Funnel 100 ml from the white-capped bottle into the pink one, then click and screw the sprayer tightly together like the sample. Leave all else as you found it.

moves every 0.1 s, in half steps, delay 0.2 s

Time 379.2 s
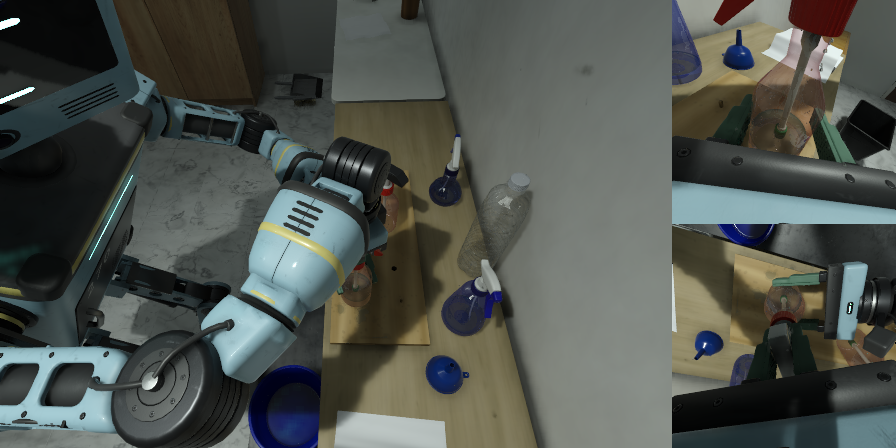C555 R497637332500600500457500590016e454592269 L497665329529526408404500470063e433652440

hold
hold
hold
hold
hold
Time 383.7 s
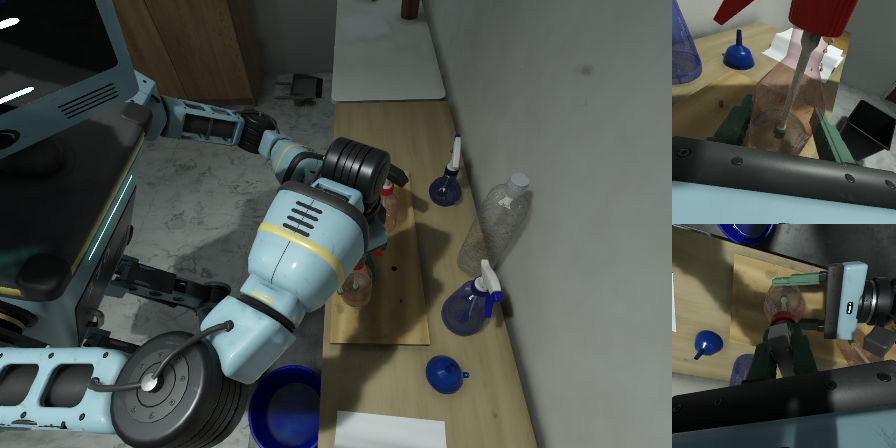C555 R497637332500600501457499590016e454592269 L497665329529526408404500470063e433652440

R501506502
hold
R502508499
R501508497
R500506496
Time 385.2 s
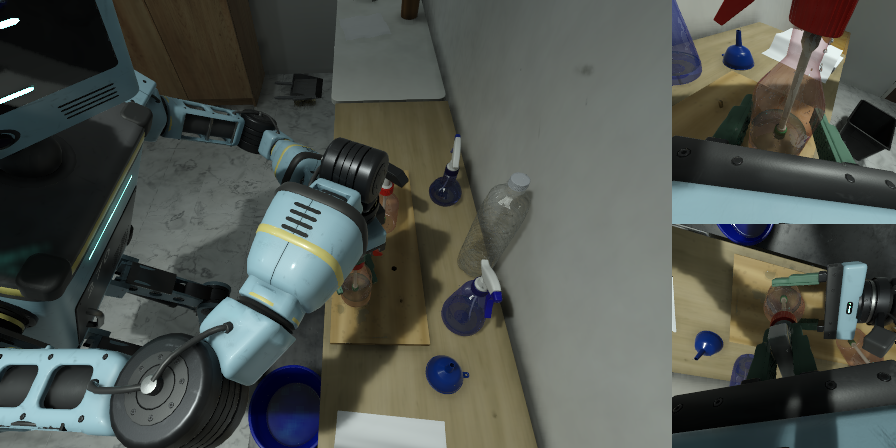C555 R497637332501600501457500590016e454592269 L497664329529526408404500470063e433652440

R497502499
R499504498
R500506500
R500506500
R500508500
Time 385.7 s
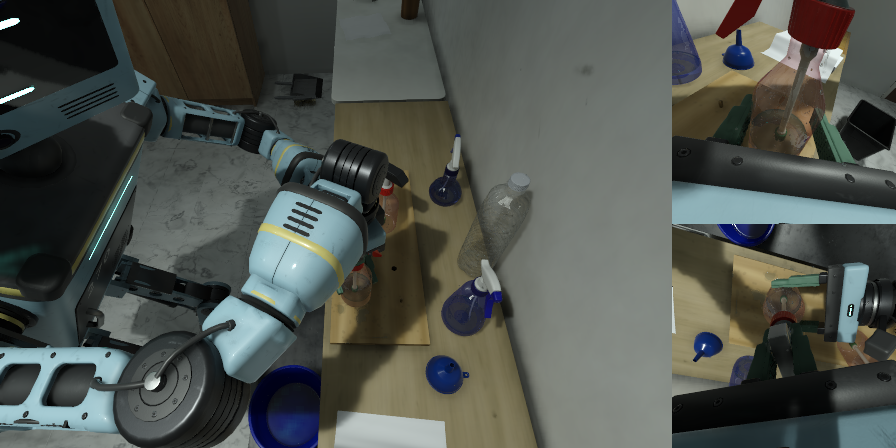C555 R497638333500600500457500590016e454592269 L497665329529526408404500470063e433652440

R500508500
R500510500
hold
hold
R499508498499500503500
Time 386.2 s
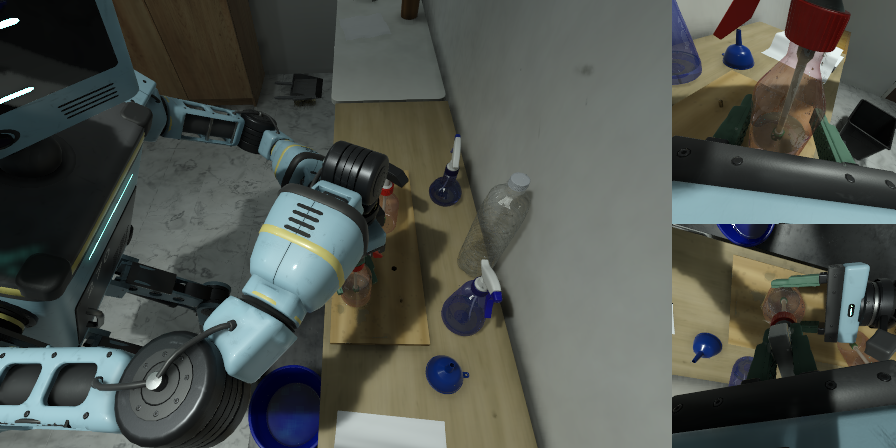C555 R497639333500600500457500590016e454593269 L497665329529526408404500470063e433652440

hold
R499506498
R500500500500500500500 L500500500
hold
hold
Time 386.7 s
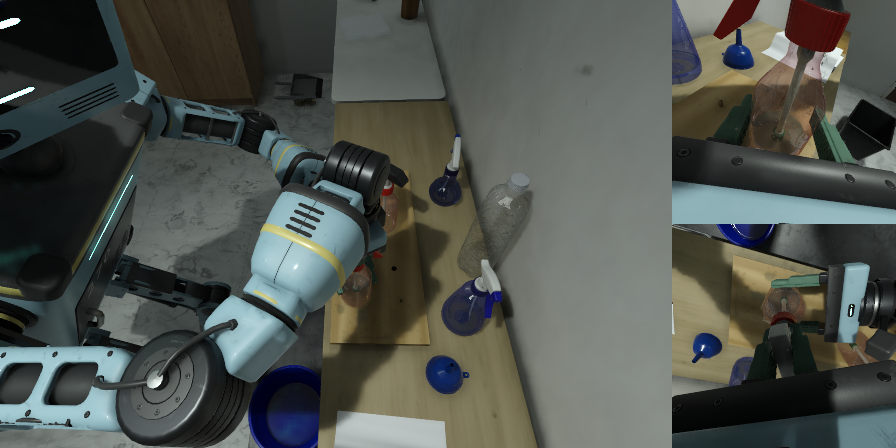C555 R497639333500600500457500590016e454593269 L497665329529526408404500470063e433652440

hold
hold
hold
hold
hold
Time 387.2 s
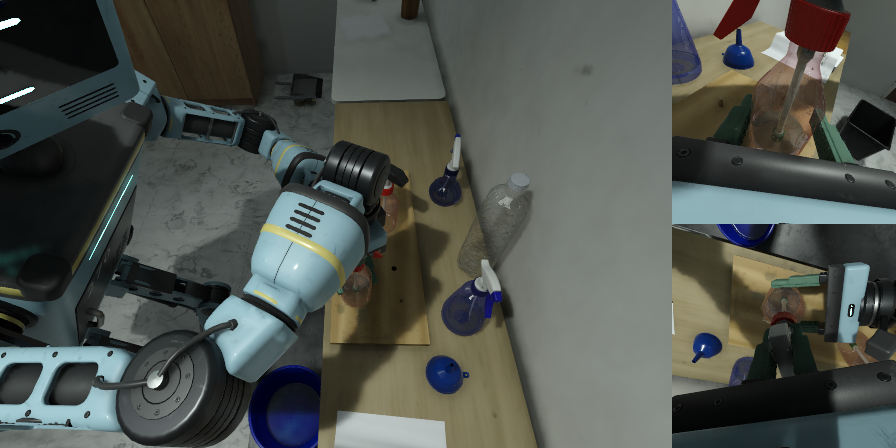C555 R497639333500600500457500590016e454593269 L497665329529526408404500470063e433652440

hold
hold
hold
hold
hold
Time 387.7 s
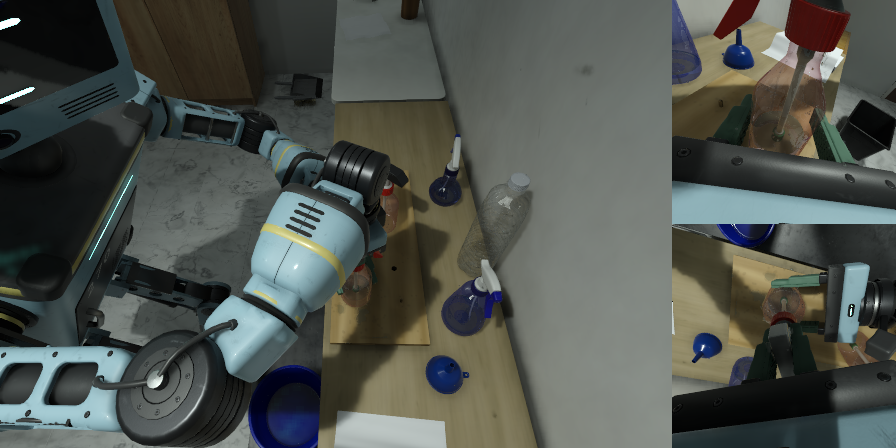C555 R497639333500600500457500590016e454593269 L497665329529526408404500470063e433652440

hold
R500502500
R500504500
R500506500
hold
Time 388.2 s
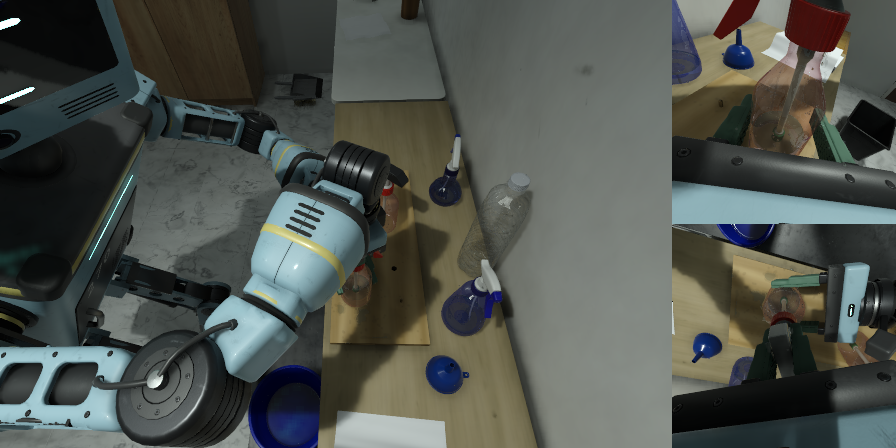C555 R497639333500600500457500590016e454593269 L497665329529526408404500470063e433652440

hold
R500506500500508500500
R500506500500544500500
R500506500500582500500
R500506500500600500500
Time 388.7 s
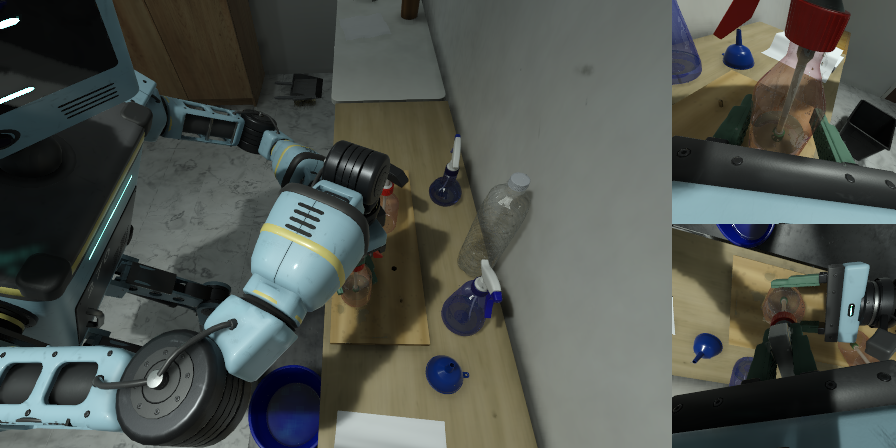C555 R497639333500600500459500591016e454593270 L497665329529526408404500470063e433653440

R500506500500606500500
R500506500500606500500
R500506500498604501500
R500506500498606501500
R499506498498606501500e498492501
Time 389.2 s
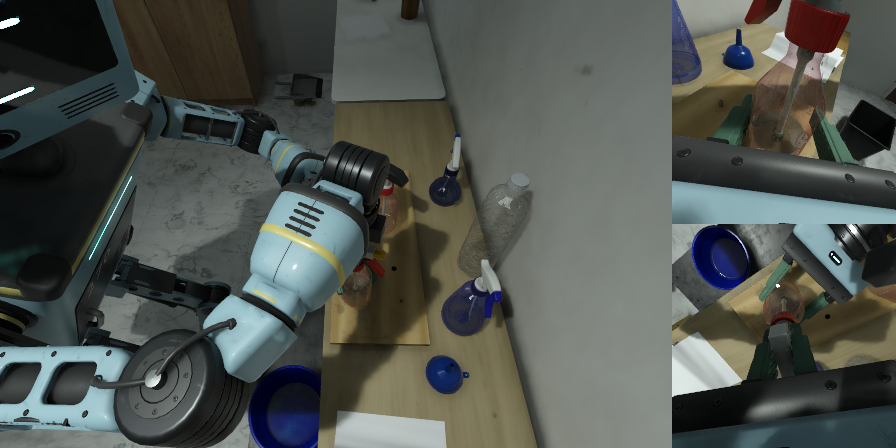C555 R497639333500600500542500591016e454592269 L497665329529526408404500470063e433653440

R499506498500606500500
R499504498498604501500
R500504500499606503500
R500504500499606503500
R500504500499606503500e496488502
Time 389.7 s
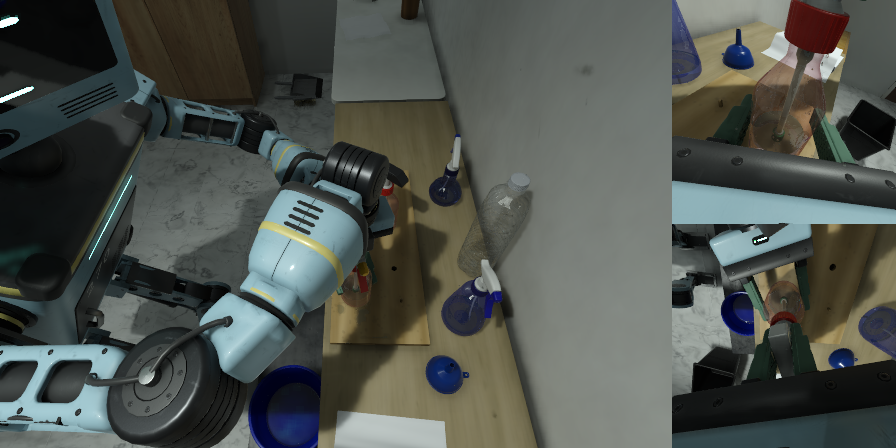C555 R497639333500600500599500517016e454590269 L497665329528526408404500470063e433652440

R500504500498606501500
R500504500498606501500
R499504498499604503500
R499504498501604502500
R498504501499606503500
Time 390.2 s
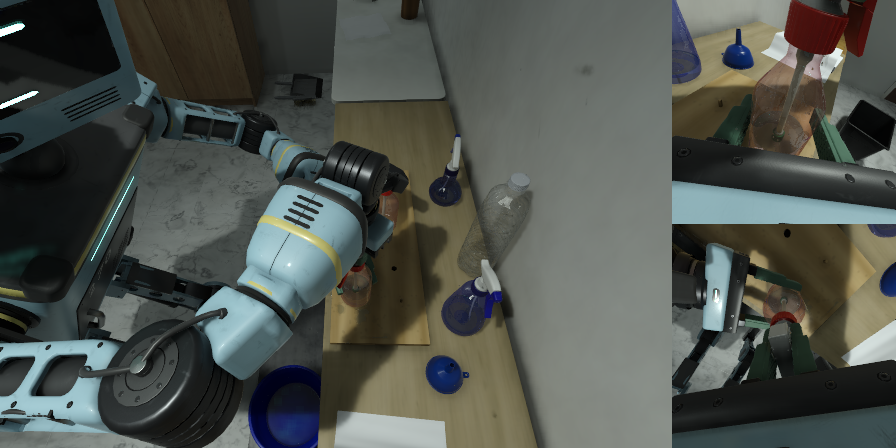C555 R497639333500600500570500428016e453588270 L497665329528526408404499470063e434653440

R500504500499608503500
R500504500499604503500
R498504501501604502500
R498504501501604502500
R498504501501606502500
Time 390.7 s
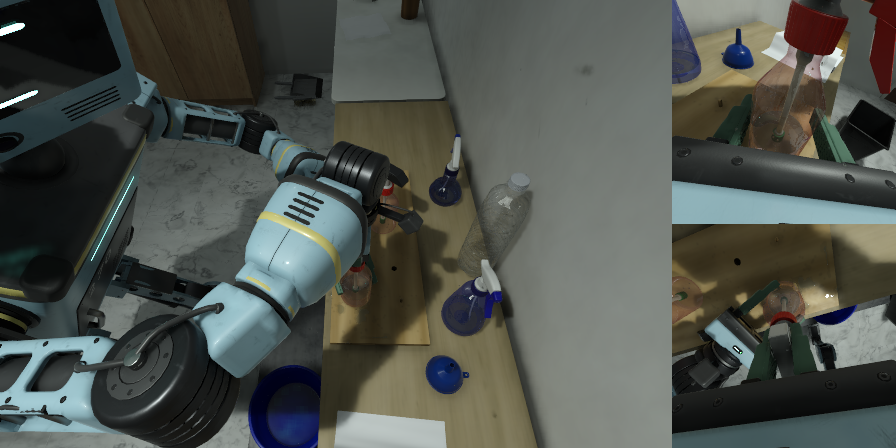C555 R497639333500600500480500402016e453586270 L497665329528527408404499470063e434653440

R500504500501604502500e497484503
R500504500501604502500
R501504502501606502500
R499504503501606502500
R498504501500598500500
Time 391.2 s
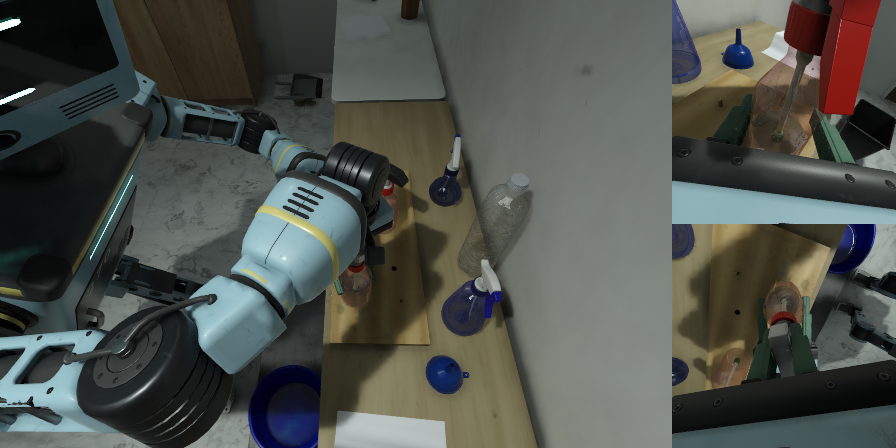C555 R497640332500600500408500460016e452582270 L497665329528527408404500471063e433652440

R500504500500560500500
R500502500501524502500
hold
hold
hold
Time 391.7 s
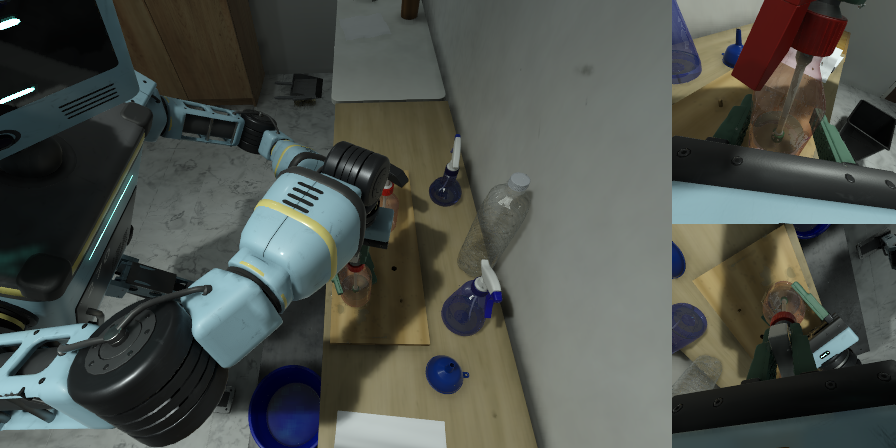C555 R497640333500600499403500526016e452580271 L497665329528526408404500470063e433653440

R500502500500498500528
hold
hold
hold
R500500500
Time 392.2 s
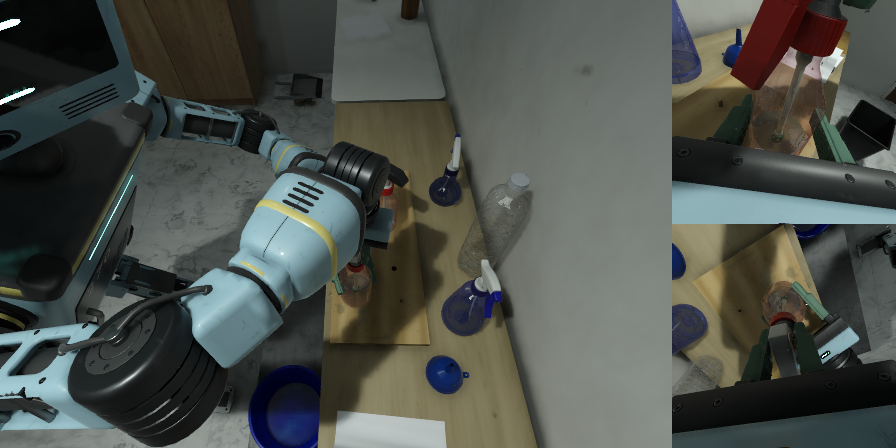C555 R497640333500600499403500526032e452580271 L497665329529526408404500470063e433653440

hold
R500494500
R500472500502496499500
R501450502502492499500
R500442500500484500500
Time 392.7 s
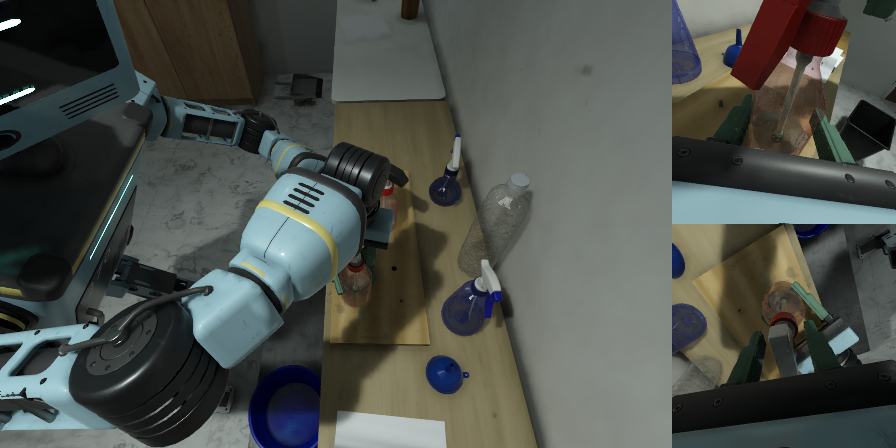C555 R497640333500600499403500525044e452580271 L497665329529526408404500470063e433653440

R498452501500468500500
R500470500500434500500
R502490499500404500500
R500498500500390500500
R500500500499388498500
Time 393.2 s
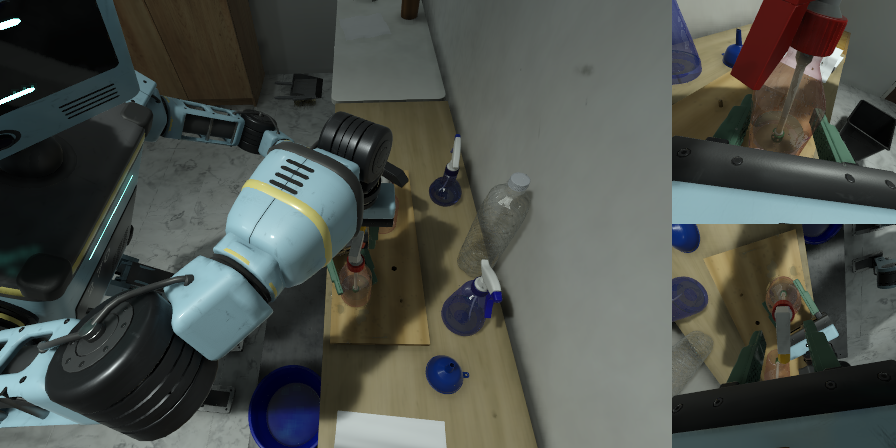C555 R497627333500600500400500497044e450576272 L497665329529526408404500470063e433653440

R500500500499388498500
R500502500500388500500
R500500500500386500500
R500500500500386500500
R500500500502386499500e503508497
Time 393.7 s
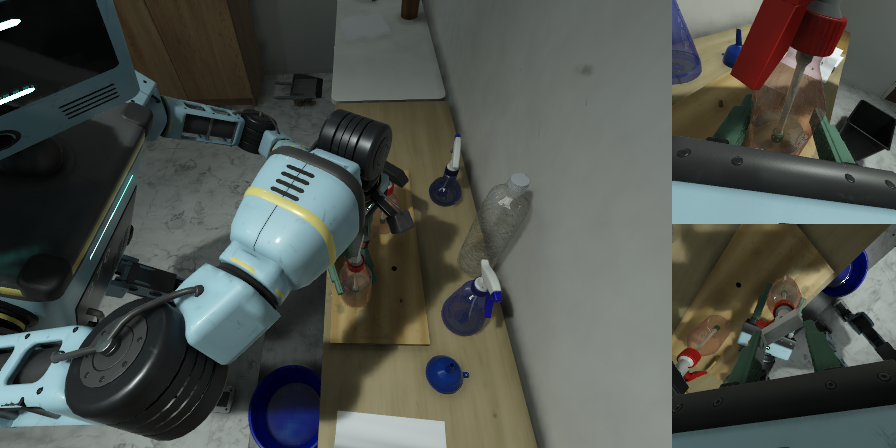C555 R497627333500600500451500413044e451580271 L497665329529526408404500470063e433653440

R500500500500386500500
R500500500500388500500
R500502500500386500500
R500500500500386500500
R500504500500396500500
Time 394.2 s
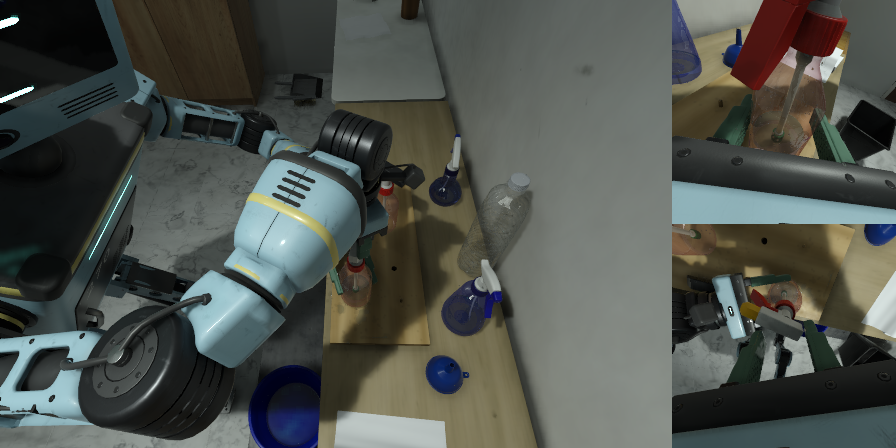C555 R497627333500600500551500414044e452583271 L497665329529526408404500470063e433652440

R500522500500424500500
R500540500502458499494
R500548500500484500500
R500546500500496500490
R500532500
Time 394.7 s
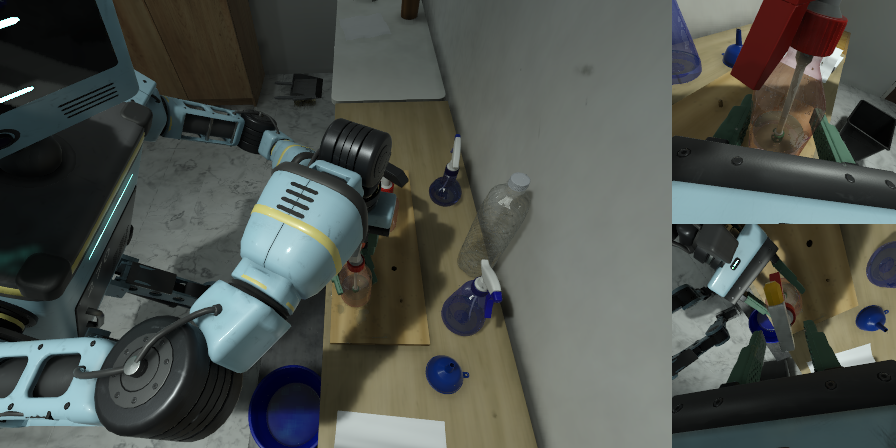C555 R497632333500600500597500476041e453587270 L497665329529526408404500470063e433652440

R500520500500500500469
R500508500
hold
R500504500
hold
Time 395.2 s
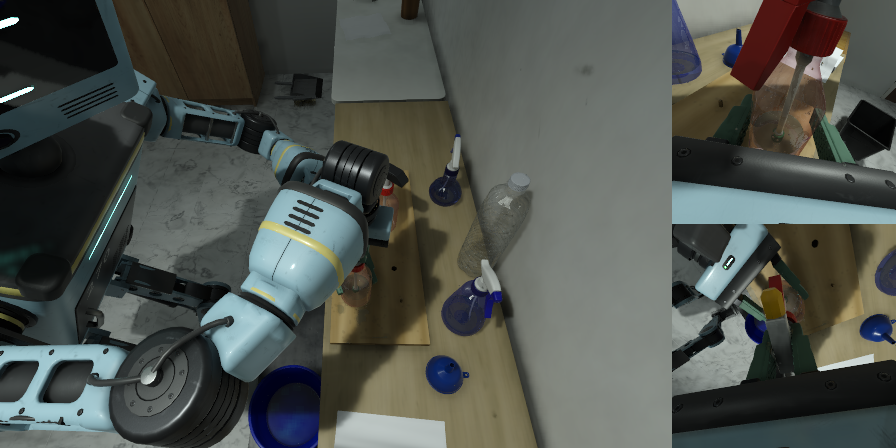C555 R497639333500600500597500478017e454591269 L497665329529526408405500470063e433652440

hold
hold
R500504500500544500500e497490499
R500504500500588500500
R500504500500606500500
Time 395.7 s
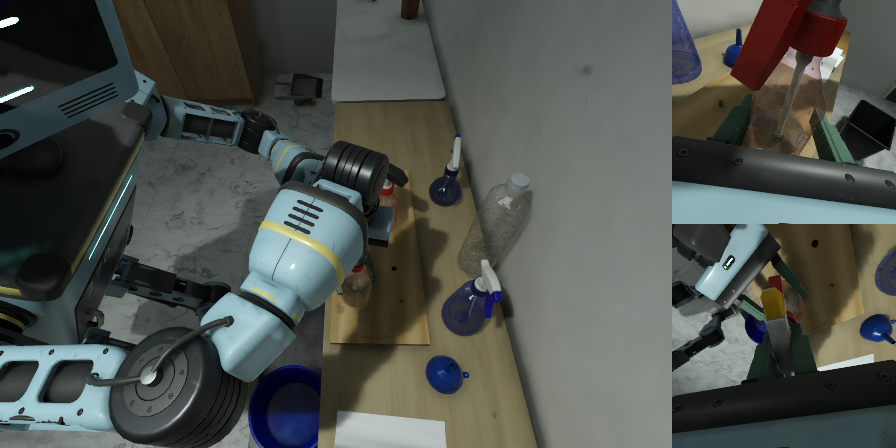C555 R497639333500600500597500478016e454591269 L497665329529526408404500470063e433652440

R500504500500610500500
R500504500500608500500
R500504500501608502500
R500504500501610502500
R500504500500610500500
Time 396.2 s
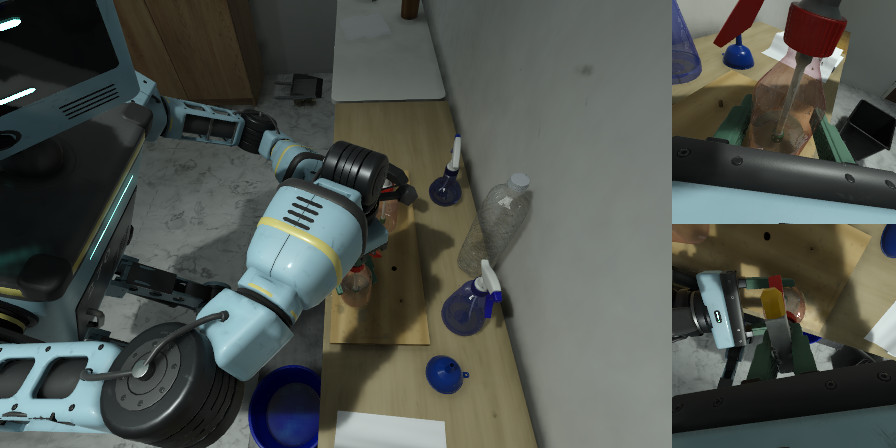C555 R497639333500600500543500410016e454588269 L497665329529526408404500470063e433653440

R500504500500608500500
R500504500501608502500e496484502
R500502500501610502500
R501502502500610500500
R499502503500608500500
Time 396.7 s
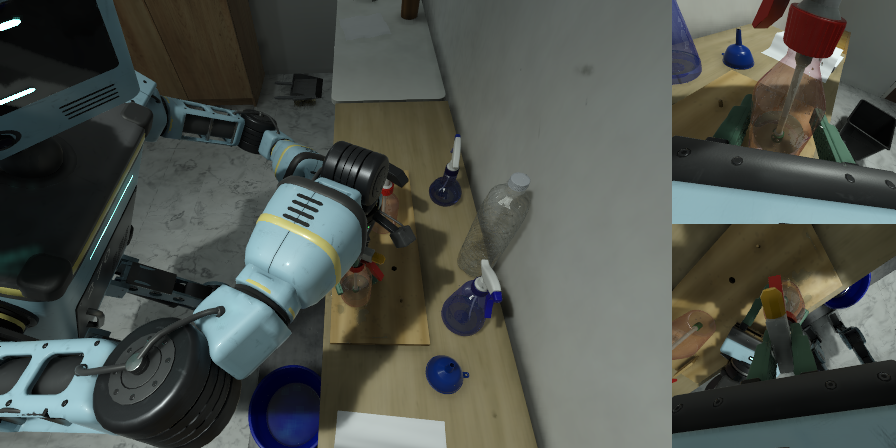C555 R497639333500600500448500414016e453586270 L497665329529526408404500470063e433652440

R500502500500608500500
R500502500500610500500
R500502500501600502500
R501502502500564500500
hold
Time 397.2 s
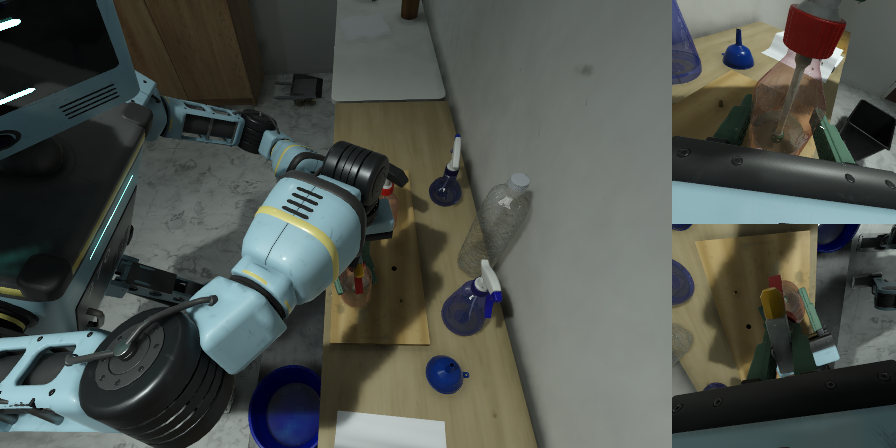C555 R497639333500600500400500498016e452583270 L497665329529526408404500470063e433653440

hold
R500502500
hold
R500502500502500499528
hold
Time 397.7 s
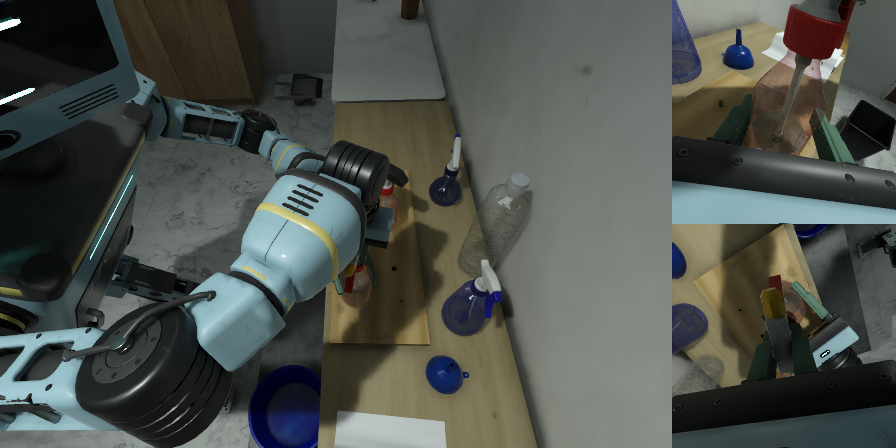C555 R497639333500600499403500526016e452582271 L497665329529526408404500470063e433653440

hold
hold
hold
hold
R500494500
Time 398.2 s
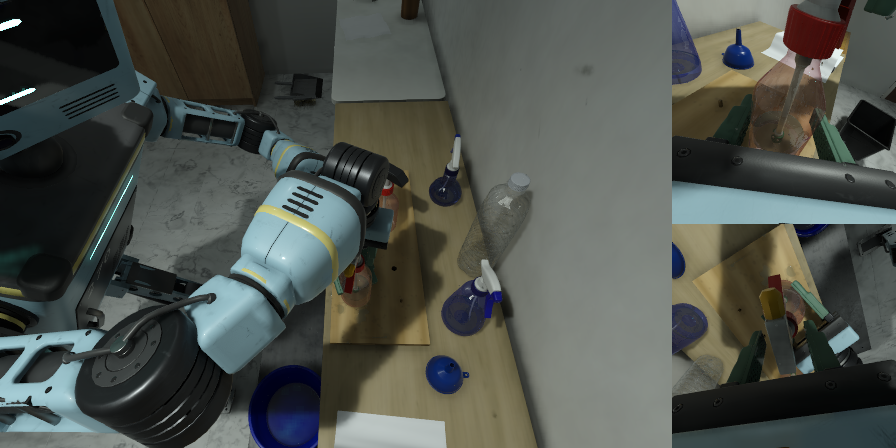C555 R497640333500600500404500526044e452582270 L497665329528526408404500470063e433653440

R500474500
R500454500
R500448500501490502500
R500454500500470500500
R500470500500434500500
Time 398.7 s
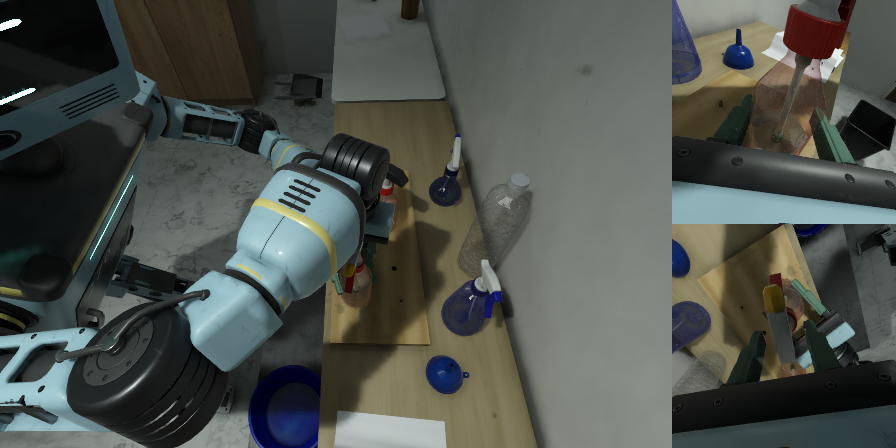C555 R497634333500600500404500526044e451579270 L497665329529526408404500470063e433653440

R500488500500404500500
R502498499500390500500
R500500500499386498500
R500500500501386497500
R500502500500386500500
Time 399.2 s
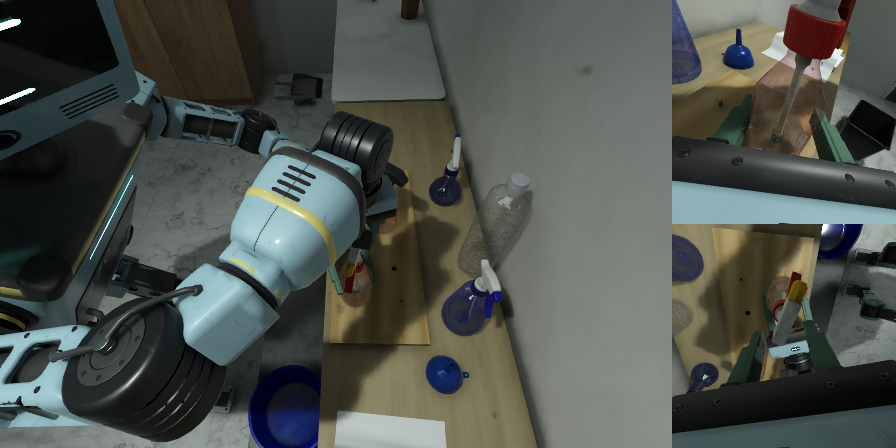C555 R497628333500600500407500462044e451579271 L497665329529526408404500470063e433653440

R500500500500386500500
R501500502500386500500
R500500500502388499500
R500502500502386499500e501504497
R500500500499386498500
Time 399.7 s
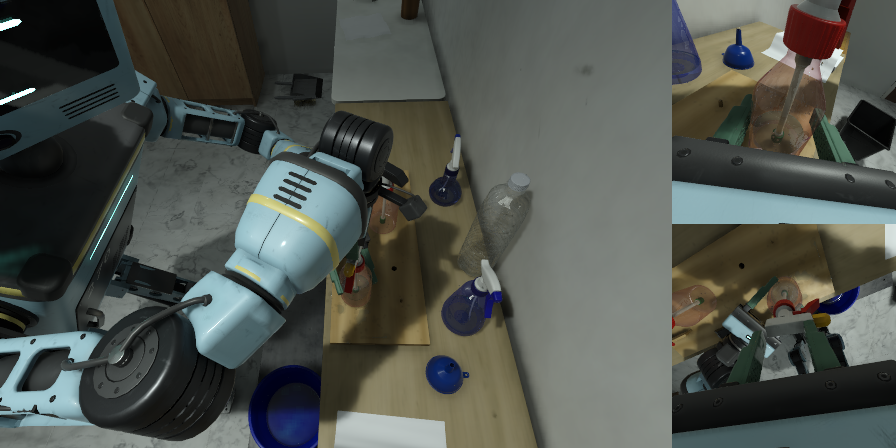C555 R497628333500600500487500401044e452583271 L497665329529526408404500470063e433653440

R500500500499386498500
R500502500500386500500
R499504498502396499500
R500520500502426499500
R500538500500458500494
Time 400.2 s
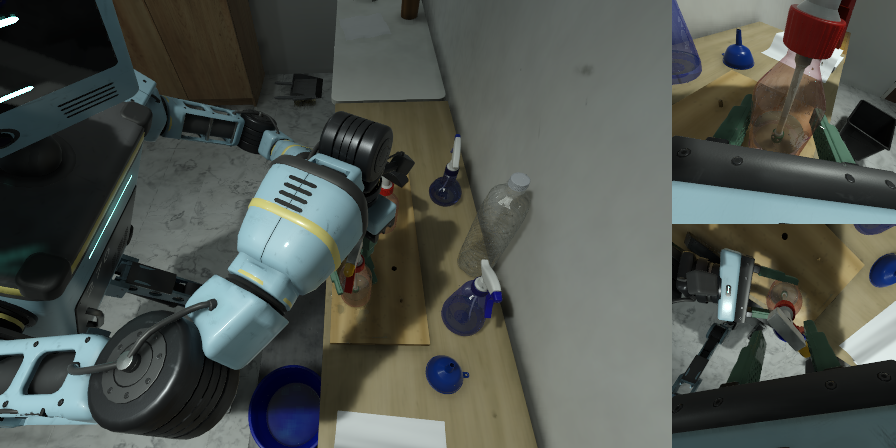C555 R497628333500600500580500440044e453585271 L497665329529526408404500470063e433652440

R500548500
R500546500500496500492
R500536500
R500520500500500500470
R500508500
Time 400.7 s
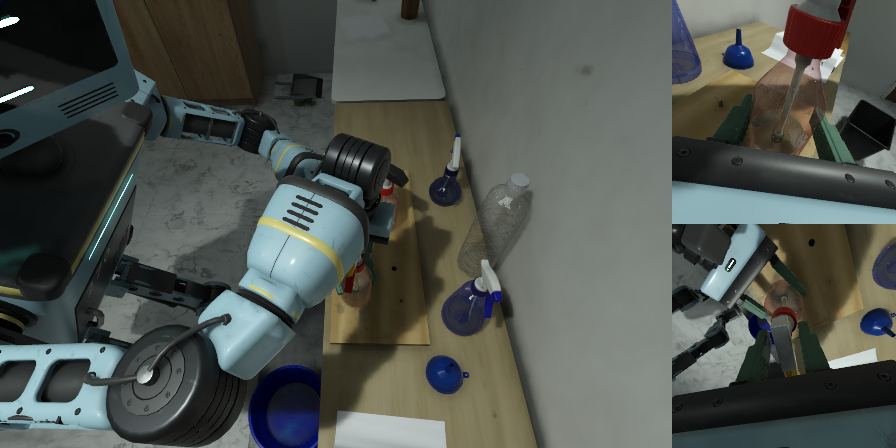C555 R497637333500600500596500473030e454591269 L497665329528526408404500470063e433652440

hold
hold
hold
hold
hold
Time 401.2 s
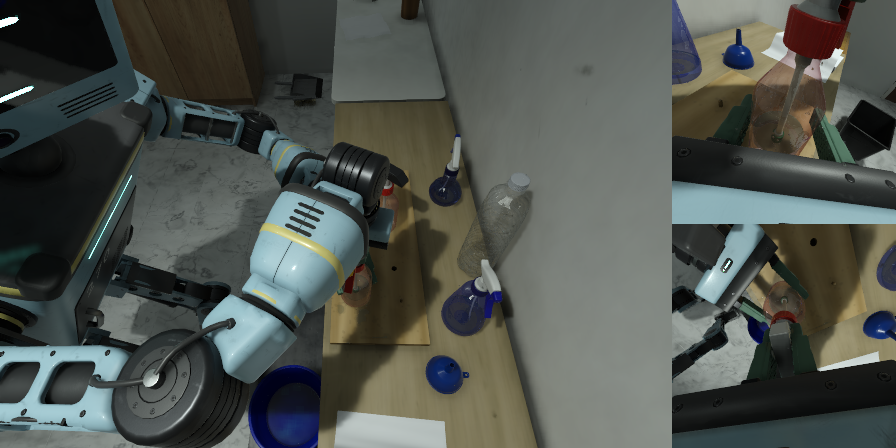C555 R497639333500600500596500474016e454592269 L497665329529526408404500470063e433652440

R500502500500544500500
R500502500500588500500
R500502500500604500500
R500502500500606500500
R500502500501608502500e498488501
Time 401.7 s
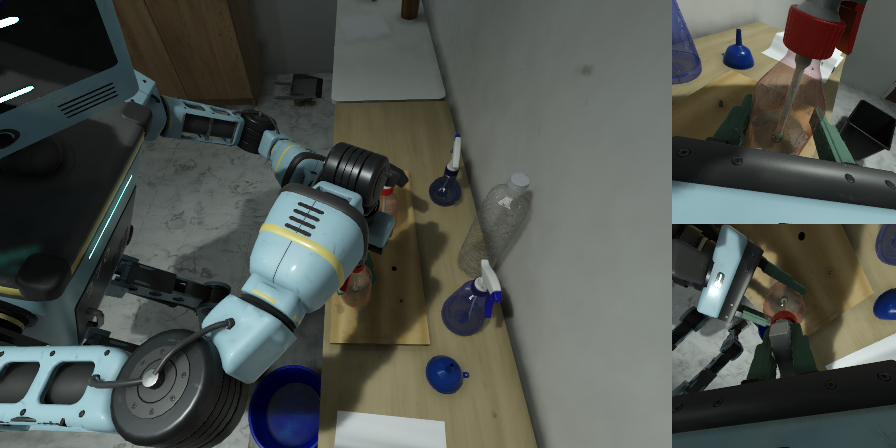C555 R497639333500600500584500446016e454591269 L497665329529526408404500470063e433652440

R500500500500488500500 L500500500500500500504
hold
hold
hold
hold
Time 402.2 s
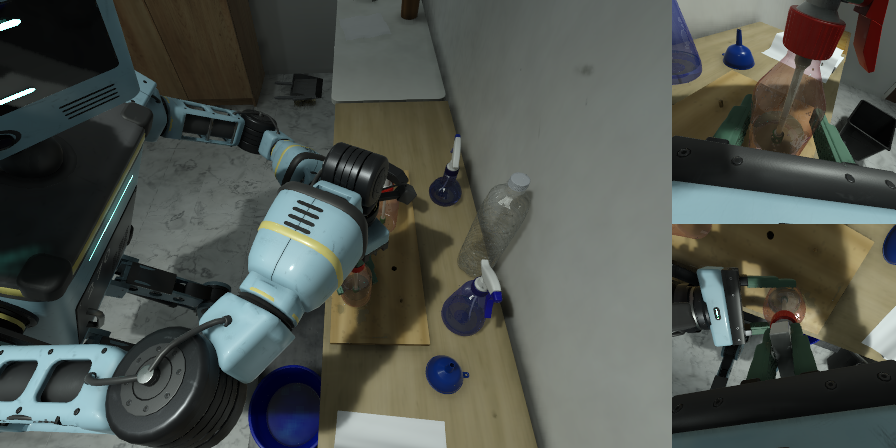C555 R497640333501600500559500419017e454590269 L498665329529526408405500470062e433652440

hold
hold
R500500500500500500500
R500500500500506500500
R500500500500512500500
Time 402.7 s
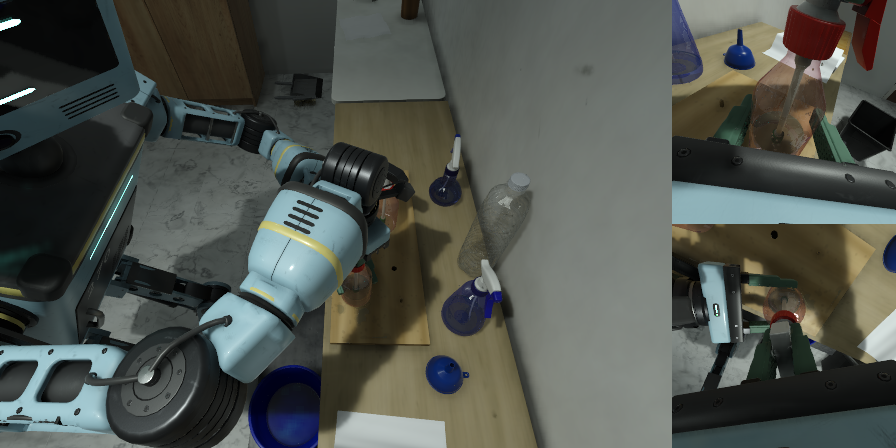C555 R497640333501600500561500421017e454590269 L498665329529526408405500470062e433652440

R500500500500514500500
R502500499500516500500
R502500499500518500500
R502500499500518500500
R500500500500518500500
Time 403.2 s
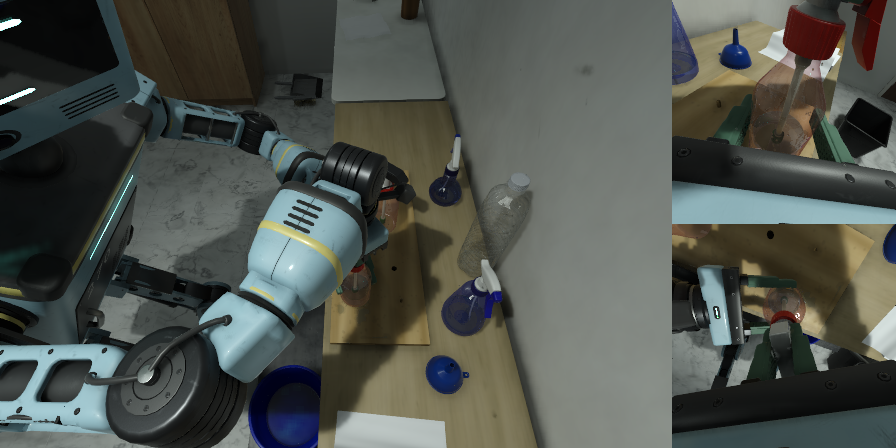C555 R497639333500600500554500416017e454590269 L497665329526526407404500473062e433653439

R500500500500518500500
R500500500500518500500
R500500500500518500500
R500500500500518500500
R502500499500516500500
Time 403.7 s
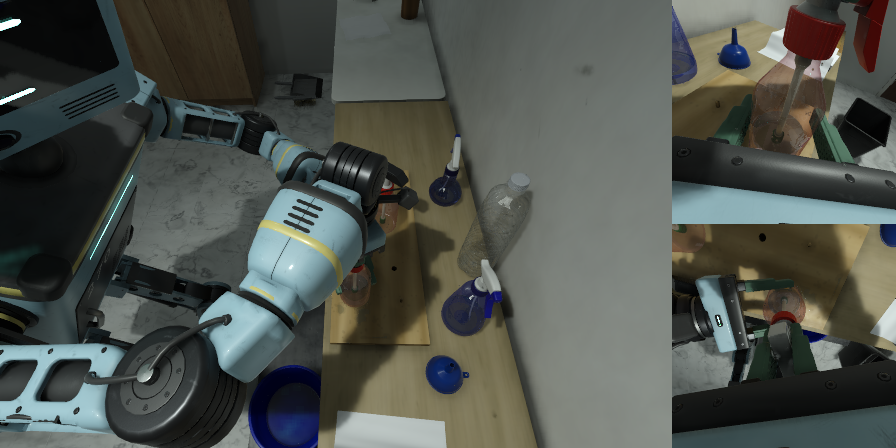C555 R497639333500600500543500410017e454590269 L497665328526526407404500473062e433653439

hold
R500500500500510500500
R500500500500510500500
R501500502500510500500
R501500502500510500500
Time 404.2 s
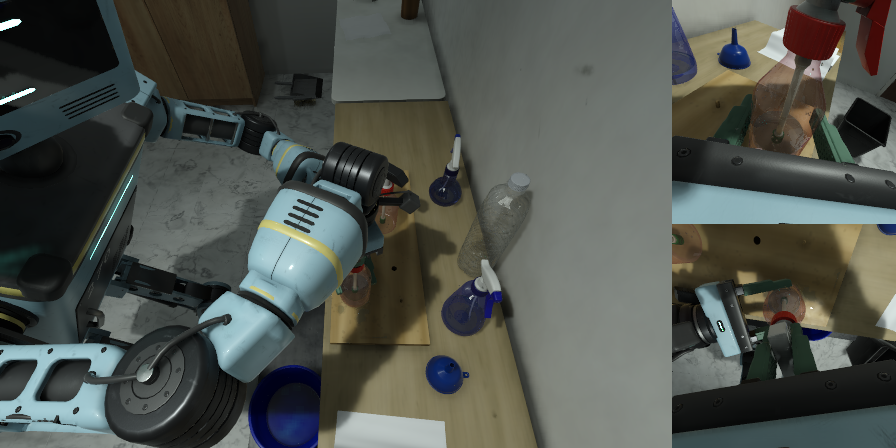C555 R497639333500600500535500406017e454590269 L497665328526526407404500473062e433653439

R500500500502512499500
R500500500502516499500
R502500499500520500500
R501500502501520502500
R501500502501518502500
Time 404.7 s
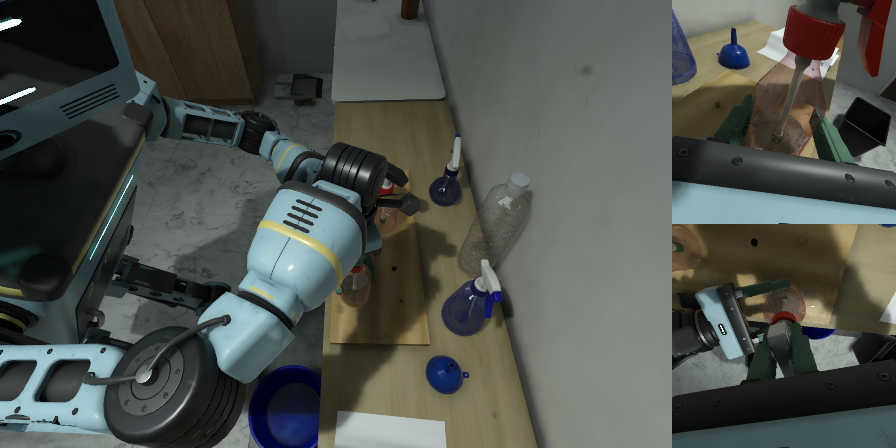C555 R497639333501600500529500404017e454590269 L497665328525526407403500474062e433653439

R502500499502514499500
R502500499502514499500
R502502499500514500500
R502502499500514500500
hold
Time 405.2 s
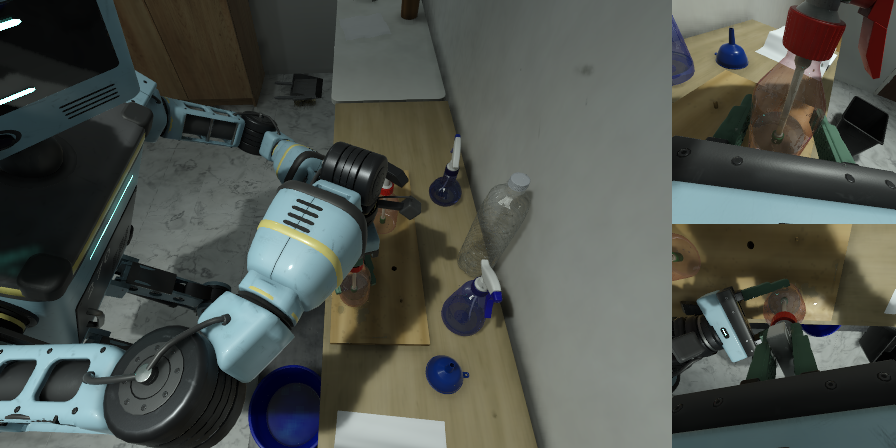C555 R497639333500600500522500402017e454589269 L497665328524526407403499475063e434653439

R502500499500514500500
R502500499500514500500
R502500499500514500500
R502502499500514500500
R502502499500514500500
